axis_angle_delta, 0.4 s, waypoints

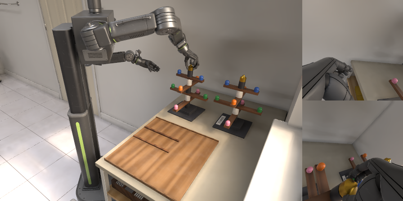R 563 11 302, -1 1 -100, 99 -14 -1, 22, tips 11 21 104, 21 57 106, 5 55 104, -8 34 49, -18 34 44. L 370 259 200, 61 -61 -51, -63 -76 16, 81, tips 13 10 103, 18 -89 104, 3 -90 105, -11 -90 102, -24 -88 86. Base. Camera 257 -1151 742, 5 87 -49, 100 -6 -1

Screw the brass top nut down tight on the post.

right position: -0.1 0.2 0.1; rotation: -0.02 -0.02 -1.00 24.3; gripper: 0.7; thumb: 0.5 2.1 -0.6; index: -0.3 -1.3 -0.3; middle: 0.1 -0.7 -0.2; ring: 0.0 0.1 -0.1; little: 0.0 0.1 -0.1
left position: 0.0 0.1 0.0; rotation: -0.94 -0.20 -0.26 0.1
base: 0.0 0.0 0.0
